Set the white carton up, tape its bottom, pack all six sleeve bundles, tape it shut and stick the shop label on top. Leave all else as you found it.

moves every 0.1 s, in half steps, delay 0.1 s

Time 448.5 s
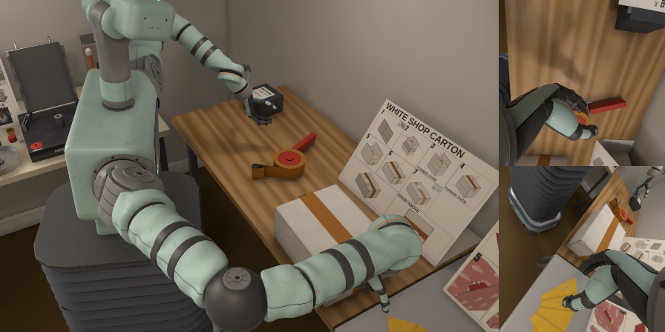C540 R561697387528591470473537589054t513506604i518572605m503573605e495642345 L504712574594535501535406500037t513485604i518436605m504436606e413635589

B499478569
B499480565
B499482559
B499484551
B500486543
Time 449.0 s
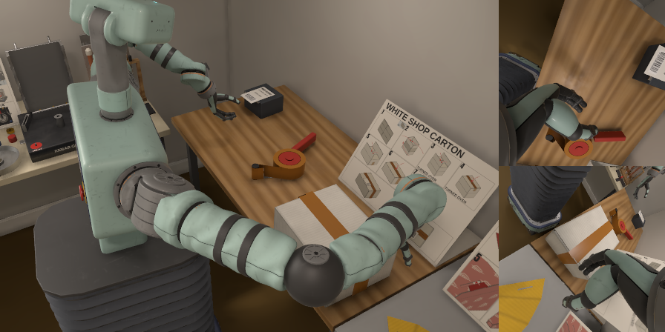C540 R574697411534591477454537581054t513506604i518572605m503573605e517642354 L478712580591535521534406508037t513485604i518436605m504436606e388635577

B500489534
B499492525
B499495516
hold
hold
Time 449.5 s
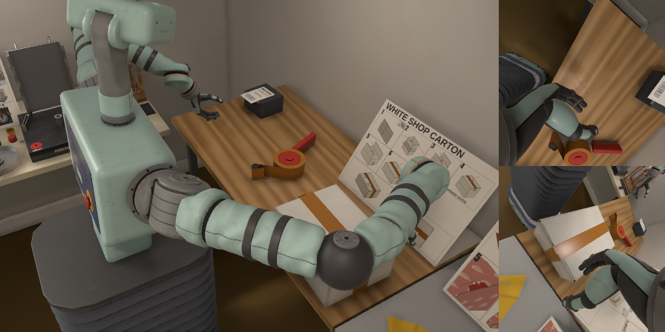C540 R578697422536591481446537575054t513506604i518572605m503573605e529642361 L465712581589535531533406511037t513485604i518436605m504436606e374635567

hold
hold
hold
hold
hold
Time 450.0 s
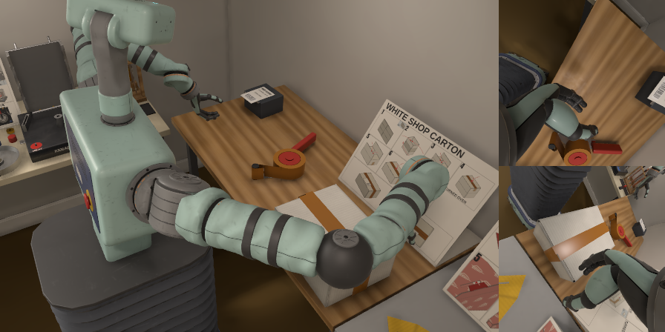C540 R578697423536591481446537575054t513506604i518572605m503573605e529642361 L466712581589535531533406511037t513485604i518436605m504436606e374635567

hold
L508500517t500497500i500503500m499504500
L519504538t500496499m499502499
L532508563t501484497i499511498m500506498
L542508582t500497500i500503500m500503500
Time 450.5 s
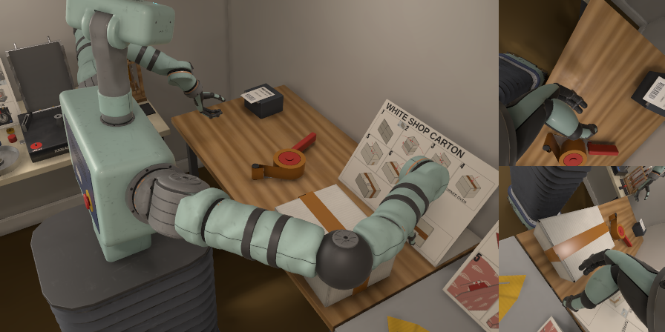C540 R578697422536591481446537576054t513506604i518572605m503573605e529642361 L470713589589535530533406511028t513480604i518440605m503440605e377640569

L545510591t501488498i499508498m500505499
L545510593t500505502i500498501m500500501
L547510593502498498500t500504501
L544508587
L532506569
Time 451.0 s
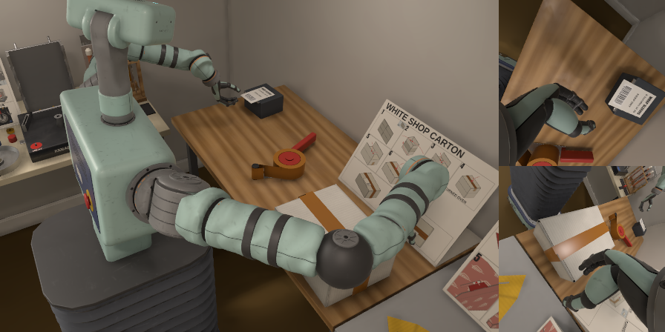C540 R578697423536591480446537575054t513506604i518572605m503573605e529642361 L483717615589534530532406512024t513479604i517442605m503442605e391654573

L521504546
L511500523
hold
L498494500
hold
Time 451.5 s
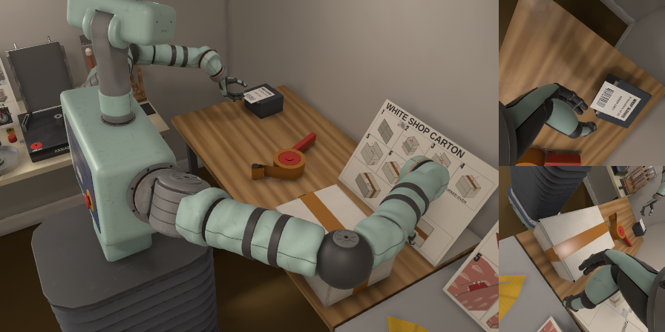C540 R578697422536591481446537575054t513506604i518572605m503573605e529642361 L486718621589534531532406511026t513480604i517442605m503442605e396658573

L498498500
L500510500
L502520502
L504534504
L506548503
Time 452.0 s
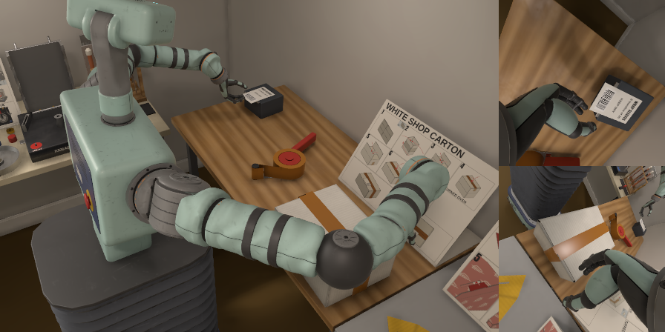C540 R578697423536591481446537575054t513506604i518572605m503573605e529642361 L487721622589534531532406511026t513480604i517442605m503442605e397660573

L509548505500500500500
L511540509
L515524510
L518510512
L515502510
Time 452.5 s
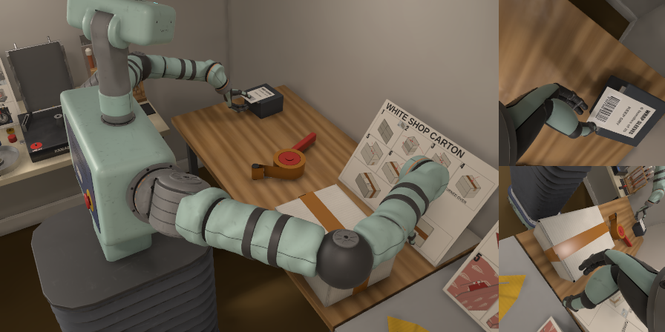C540 R578697423536591480446537575054t513506604i518572605m503573605e529642361 L491733625589534530532406511026t513480604i517442605m503442605e406669571

L511498507
hold
L500494500
hold
hold
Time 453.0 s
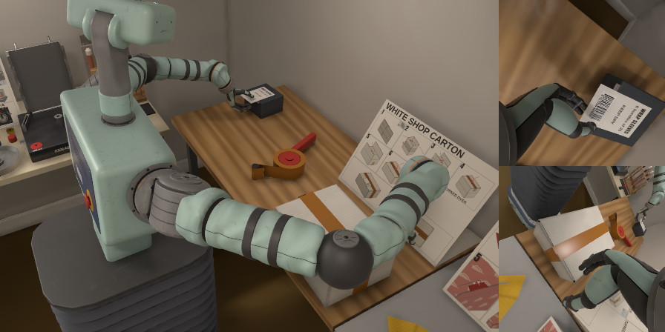C540 R578697422536591480446537575054t513506604i518572605m503573605e529642361 L493733626589534531532406511026t513480604i517442605m503442605e409670571

Lt500497500i500503500m500503500
Lt500495500i500506500m500505500
Lt500495500m500505500
Lt500495500i500506500m500506500
Lt500496500i500506500m500506500
Lt500496500i500506500m500506500
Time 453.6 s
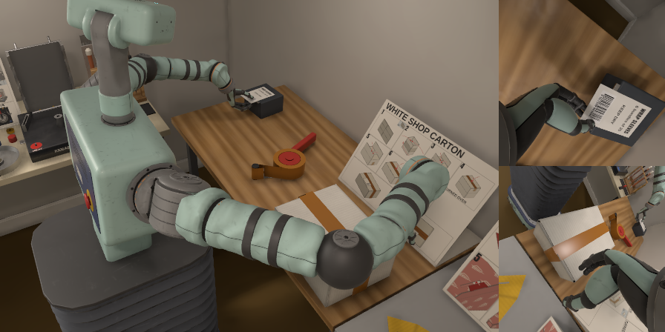C540 R578697423536591481446537575054t513506604i518572605m503573605e529642361 L493733626589534531532406511012t513474604i518450606m504449606e409670571

Lt500496500i500506500m500506500
Lt500496500i500506500m500506500
Lt500496500i500505500m500506500
Lt499495500i500504499
Lt499495500
